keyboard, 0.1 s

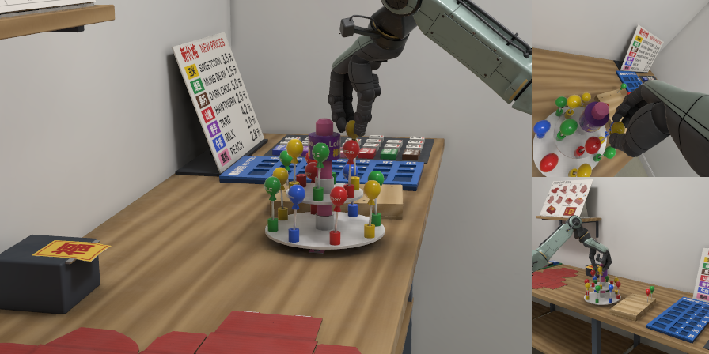R 144 272 1475, -1 100 1, -40 -2 92, 20, tips 20 36 148, 31 75 150, 8 76 150, -13 51 67. Base. Camera 1324, 0 24 97, 100 2 0

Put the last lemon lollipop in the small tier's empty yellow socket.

> f4 w1 j1 x15 thumb 0 1 0 index 0 -1 0
